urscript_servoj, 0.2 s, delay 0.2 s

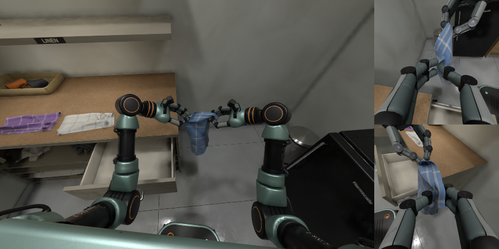R joints 18 0 114 50 -95 34, 540 -63 992, 37 75 -54, 93 -30 21, 0, tips 0 -5 146, 12 4 147, -12 5 148. L joints 18 -3 114 46 -96 33, 540 50 992, 37 -75 -54, -93 -30 -22, 0, tips 0 12 147, 12 -5 147, -12 -4 147. Torso joints 674. Base. Head 5 50. Camera 130 7 1431, 64 6 -77, 9 -100 0
servoj([0.3198, 0.0078, 1.9962, 0.8673, -1.6642, 0.5885]) # right
rq_move(255) # right
set_thumb([0.000, -0.005, 0.146]) # right
set_index([0.012, 0.004, 0.147]) # right
set_middle([-0.012, 0.005, 0.148]) # right
servoj([0.3183, -0.0503, 1.9977, 0.8110, -1.6812, 0.5683]) # left
rq_move(255) # left
set_thumb([0.000, 0.012, 0.147]) # left
set_index([0.012, -0.005, 0.147]) # left
set_middle([-0.012, -0.004, 0.147]) # left
set_torso([0.674])
set_base([0.000, 0.000, 0.0000])
set_head([0.0878, 0.8721])

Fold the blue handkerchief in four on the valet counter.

servoj([0.3204, 0.0318, 1.9927, 0.8901, -1.6544, 0.5928]) # right
rq_move(254) # right
set_thumb([0.000, 0.021, 0.130]) # right
set_index([0.012, -0.016, 0.136]) # right
set_middle([-0.012, -0.018, 0.135]) # right
servoj([0.3185, -0.0258, 1.9995, 0.8335, -1.6757, 0.5759]) # left
rq_move(254) # left
set_thumb([0.000, -0.017, 0.130]) # left
set_index([0.012, 0.018, 0.135]) # left
set_middle([-0.012, 0.017, 0.135]) # left
set_base([0.000, 0.000, -0.0002])
